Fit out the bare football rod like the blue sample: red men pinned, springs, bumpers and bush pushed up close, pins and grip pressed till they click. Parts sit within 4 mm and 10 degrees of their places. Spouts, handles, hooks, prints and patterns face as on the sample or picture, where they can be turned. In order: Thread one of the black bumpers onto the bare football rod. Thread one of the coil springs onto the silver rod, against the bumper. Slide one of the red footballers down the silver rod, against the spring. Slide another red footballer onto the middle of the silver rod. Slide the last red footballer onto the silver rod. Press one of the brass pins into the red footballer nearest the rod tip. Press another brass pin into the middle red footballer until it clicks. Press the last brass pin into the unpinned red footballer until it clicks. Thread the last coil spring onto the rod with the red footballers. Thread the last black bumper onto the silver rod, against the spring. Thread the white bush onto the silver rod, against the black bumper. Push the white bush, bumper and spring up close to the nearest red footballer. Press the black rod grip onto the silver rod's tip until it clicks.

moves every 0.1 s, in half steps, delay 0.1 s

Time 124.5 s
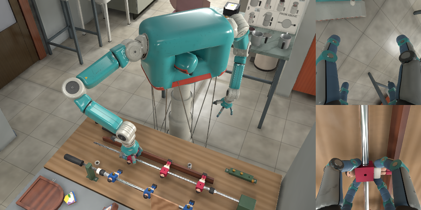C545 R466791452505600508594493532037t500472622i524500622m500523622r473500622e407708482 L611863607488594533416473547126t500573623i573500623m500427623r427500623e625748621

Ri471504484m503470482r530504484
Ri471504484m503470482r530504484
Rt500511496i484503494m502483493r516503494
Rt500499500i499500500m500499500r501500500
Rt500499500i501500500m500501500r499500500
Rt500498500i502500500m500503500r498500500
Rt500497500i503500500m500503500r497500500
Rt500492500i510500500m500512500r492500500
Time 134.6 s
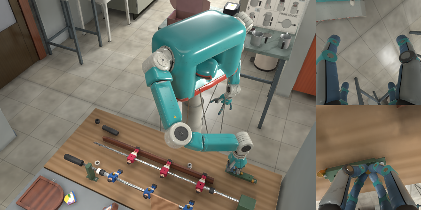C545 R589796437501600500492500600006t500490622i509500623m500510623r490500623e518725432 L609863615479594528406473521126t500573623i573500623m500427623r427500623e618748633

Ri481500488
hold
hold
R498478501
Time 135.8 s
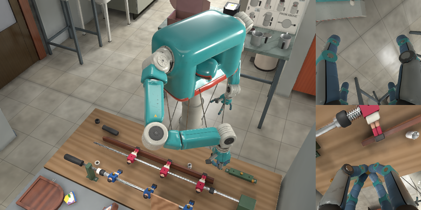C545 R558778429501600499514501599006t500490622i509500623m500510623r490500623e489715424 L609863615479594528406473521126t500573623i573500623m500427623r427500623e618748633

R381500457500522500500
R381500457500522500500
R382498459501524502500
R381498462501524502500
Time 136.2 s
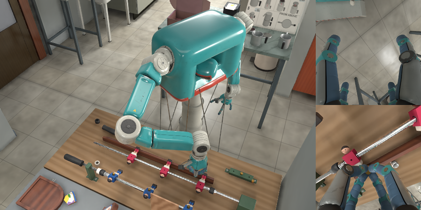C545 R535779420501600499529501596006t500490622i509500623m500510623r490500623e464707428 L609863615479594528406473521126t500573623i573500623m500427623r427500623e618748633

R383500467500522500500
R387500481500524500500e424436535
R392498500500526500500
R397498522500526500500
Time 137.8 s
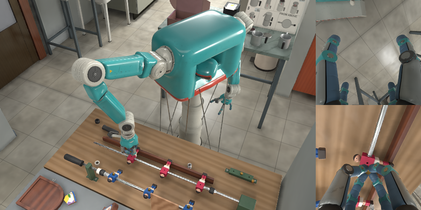C545 R466780451501600499582500558006t500490622i509500623m500510623r490500623e437660453 L609863615479594528406473521126t500573623i573500623m500427623r427500623e618748633

hold
hold
hold
hold
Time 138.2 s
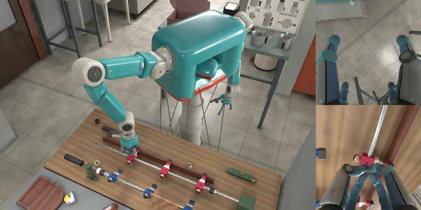C545 R466780451501600499582500558006t500490622i509500623m500510623r490500623e437660453 L609863615479594528406473521126t500573623i573500623m500427623r427500623e618748633

R501498497
hold
hold
hold
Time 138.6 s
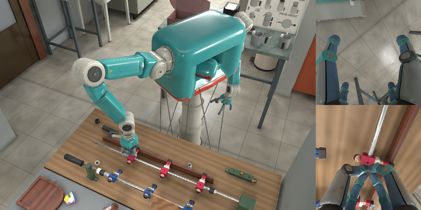C545 R466780451501600499582500557006t500490622i509500623m500510623r490500623e437660453 L609863615479594528406473521126t500573623i573500623m500427623r427500623e618748633

R500502500
R500506500
R499510498
R499512498
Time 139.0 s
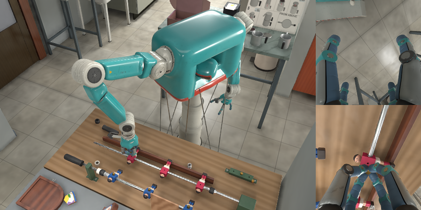C545 R466782451501600499582500557006t500490622i509500623m500510623r490500623e436662452 L609863615479594528406473521126t500573623i573500623m500427623r427500623e618748633

R500512500
R500510500
R500510500
R500508500
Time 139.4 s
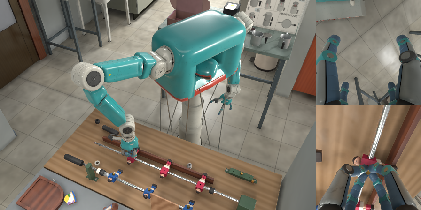C545 R466785451501600499582500557006t500490622i509500623m500510623r490500623e435665452 L609863615479594528406473521126t500573623i573500623m500427623r427500623e618748633

R500508500
Rt500511494i482499489m499481488r519499488
R499502498
hold
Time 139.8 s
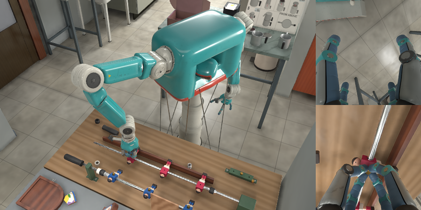C545 R466785451501600499582500557006t500490622i509500623m500510623r490500623e435666451 L609863615479594528406473521126t500573623i573500623m500427623r427500623e618748633

hold
R499504498
R499506498
R497510499
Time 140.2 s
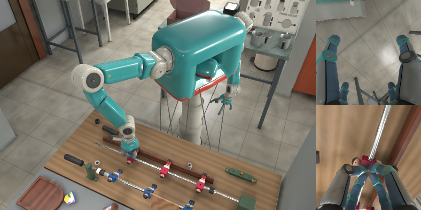C545 R466786451501600499582500557006t500490622i509500623m500510623r490500622e435666451 L609863615479594528406473522126t500573623i573500623m500427623r427500623e618748633

R497516499
R497520499
R497520499
R497518499
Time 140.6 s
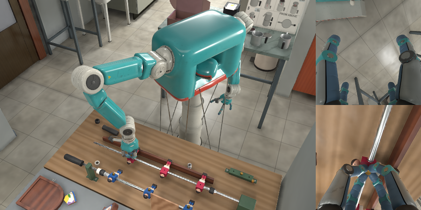C545 R466787451501600499582500558006t500490622i509500622m500509622r490500622e434668451 L609863615479594528406473522126t500573623i573500623m500427623r427500623e618748633

R497520499
hold
hold
R497514499
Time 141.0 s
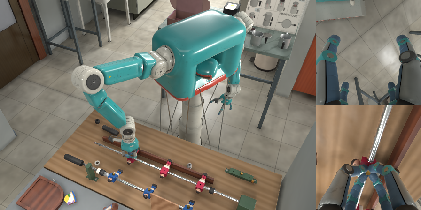C545 R466787451501600499582500558006t500490622i509500622m500509622r490500622e434668451 L609863615479594528406473522126t500573623i573500623m500427623r427500623e618748633

R497508499
R499502498
R500496500
R500496500t500512493i481500488r518500489
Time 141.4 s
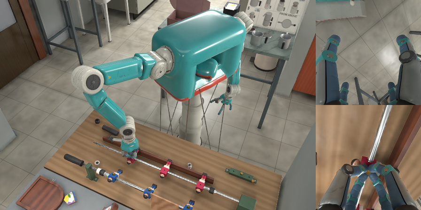C545 R466787451501600499582500558006t500490622i509500623m500510622r490500622e435668451 L609863615479594528406473521126t500573623i573500623m500427623r427500623e618748633

hold
hold
Rt500506497i490500495m500490495r510500495
Rt500500501i499500500m500499500r501500500
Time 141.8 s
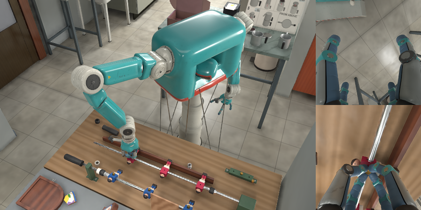C545 R466787451501600499582500557006t500490622i510500623m500510623r490500622e435668451 L609863615479594528406473521126t500573623i573500623m500427623r427500623e618748633

Rt500498500i501500500m500501500r499500500
Rt500497500i503500500m500503500r497500500
Rt500496499i504500499m500503499r497500499
Rt500496500i506500500m500505500r495500500
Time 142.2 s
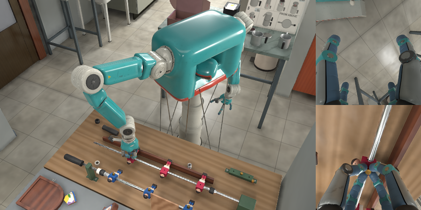C545 R466787451501600499582500557013t500486623i513500623m500513623r487500623e435668451 L609863615479594528406473521126t500573623i573500623m500427623r427500623e618748633

Ri505500500
Rt500498500
R502486499t500498500m500502500
R506466500
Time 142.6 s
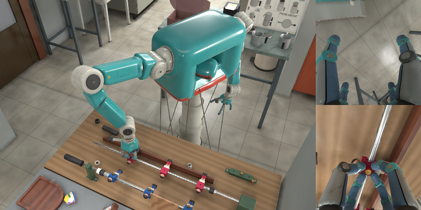C545 R466785451501600499582500557020t500483623i517500623m500517623r483500623e435667451 L609863615479594528406473521126t500573623i573500623m500427623r427500623e618748633

R526454490500494500500
R556450473500484500500
R577462451500476500500
R584486430500472500500
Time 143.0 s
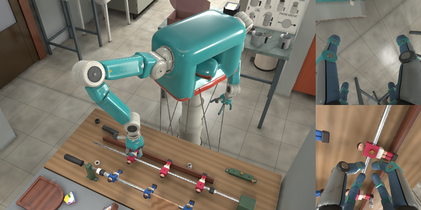C545 R477776445501600499575500566021t500483623i517500623m500517623r483500623e437662451 L609863615479594528406473521126t500573623i573500623m500427623r427500623e618748633

R587504415500470500500
R588508413500468500500
R589506417500468500500e523592456
R589506421500470500500e541584451 Le501502502
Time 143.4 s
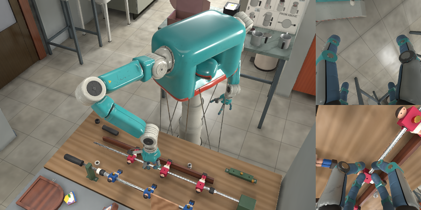C545 R496778427501600499558500581021t500482623i517500623m500517623r483500623e439682443 L609863615479594528406473521126t500573623i573500623m500427623r427500623e618748633

R591506431498470501500e551578451
R594506445497472499500
R600508464499474498500
R606506485500476500500
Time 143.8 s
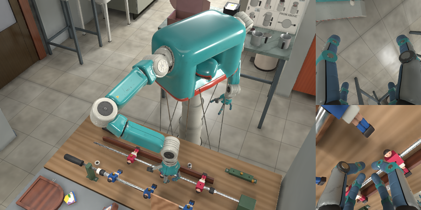C545 R520780414501600500537500593021t500482623i517500623m500517623r483500623e452699433 L609863615479594528406473521126t500573623i573500623m500427623r427500623e618748633

R611504503498478501500
R614504516498478501500
R618504526500480500500
R620504529499480498500
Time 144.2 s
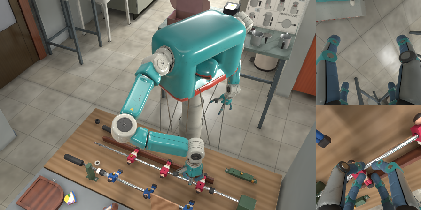C545 R546781418501600500522500598021t500482623i517500623m500517623r483500623e472711426 L609863615479594528406473521126t500573623i573500623m500427623r427500623e618748633

R618504530499480498500
R618504530498480501500
R620504531498480501500
R619504532500478500500
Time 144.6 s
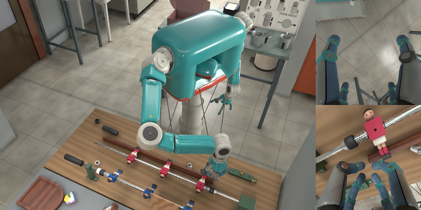C545 R572782425501600499506501600021t500482623i517500623m500517623r483500623e497718425 L609863615479594528406473521126t500573623i573500623m500427623r427500623e618748633

R613502530500480500500
R604502527499482498500
R582502521499486498500
R555500514499490498500
